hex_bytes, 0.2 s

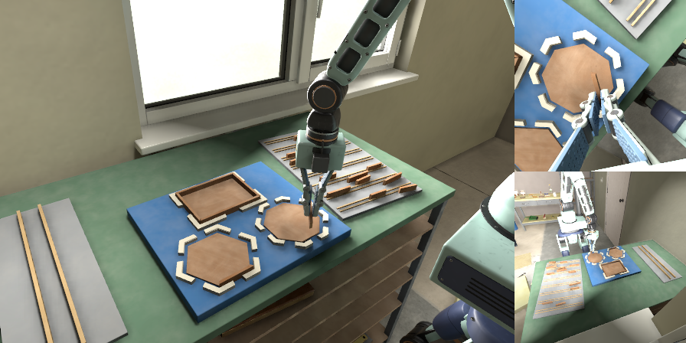R 146 523 653, 1 100 1, 100 -1 -9, 5. Base. Camera 620, 2 55 83, 100 -4 0

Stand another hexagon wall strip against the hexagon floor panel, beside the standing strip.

65B5D47E38177F350FFFF800800800
